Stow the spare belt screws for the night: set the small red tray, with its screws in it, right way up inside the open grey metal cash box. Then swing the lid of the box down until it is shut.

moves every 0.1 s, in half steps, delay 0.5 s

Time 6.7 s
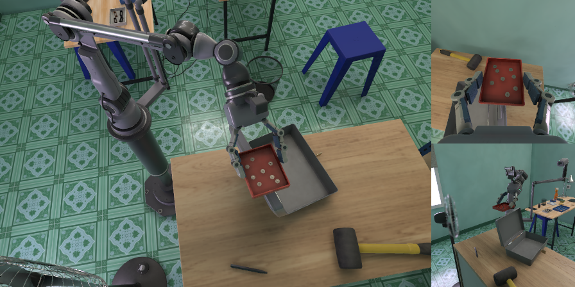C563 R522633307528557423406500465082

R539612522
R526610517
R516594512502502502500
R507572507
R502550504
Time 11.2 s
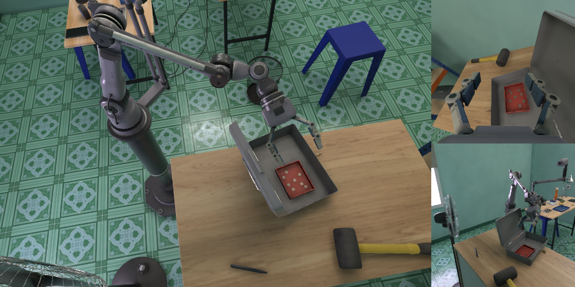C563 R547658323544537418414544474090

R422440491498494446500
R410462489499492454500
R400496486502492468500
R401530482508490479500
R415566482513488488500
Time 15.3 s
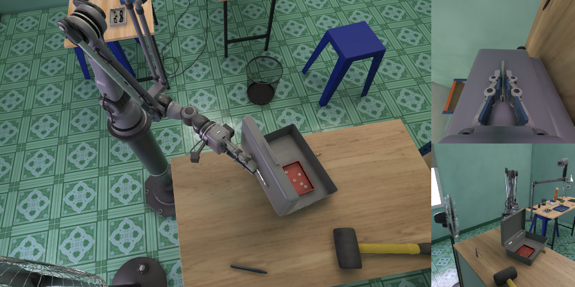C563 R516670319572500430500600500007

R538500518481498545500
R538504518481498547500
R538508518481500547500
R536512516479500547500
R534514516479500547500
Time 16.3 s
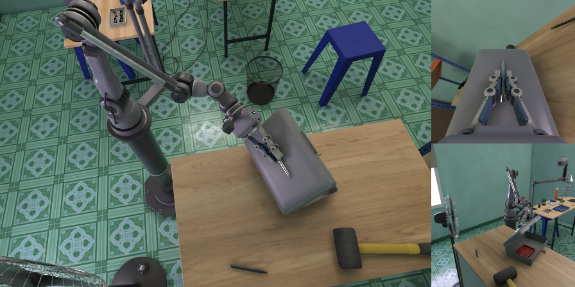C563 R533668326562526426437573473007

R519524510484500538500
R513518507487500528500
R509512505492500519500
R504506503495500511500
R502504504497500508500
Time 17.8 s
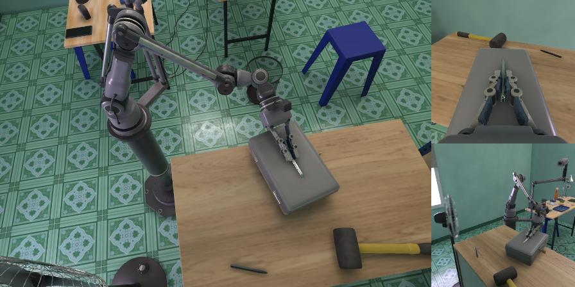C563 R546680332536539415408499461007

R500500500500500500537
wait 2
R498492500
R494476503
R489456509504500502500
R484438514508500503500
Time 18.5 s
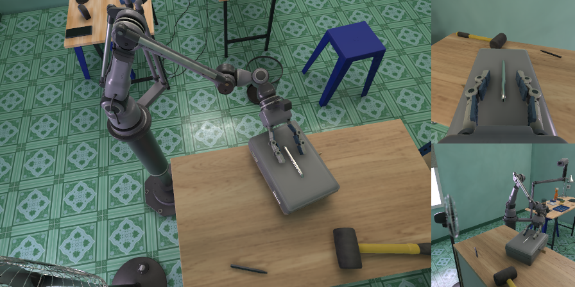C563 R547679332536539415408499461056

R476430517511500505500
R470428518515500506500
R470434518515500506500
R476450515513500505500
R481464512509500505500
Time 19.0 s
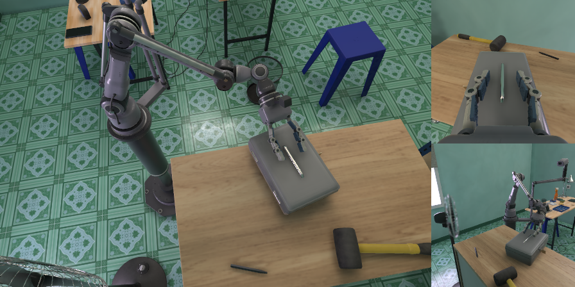C563 R545674333536540416408499461056

R485474508506500503500
R491484505504500502500
hold
hold
hold
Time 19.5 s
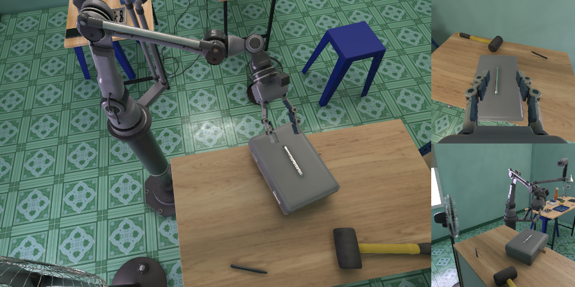C563 R538656338533553422408500461056

R500500500
hold
hold
hold
hold
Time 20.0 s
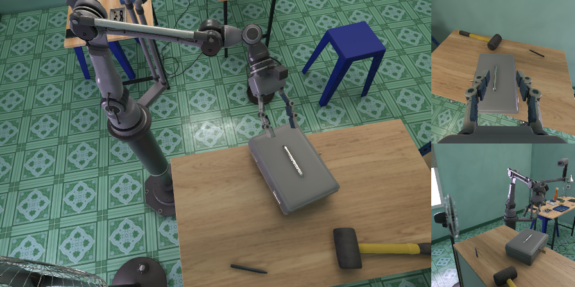C563 R536653339532556424408500461056

hold
hold
hold
hold
hold
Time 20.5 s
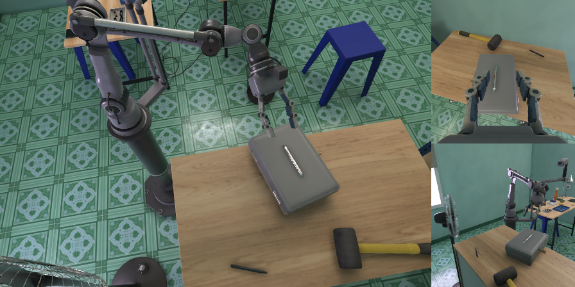C563 R536653339532556424408500461056

done
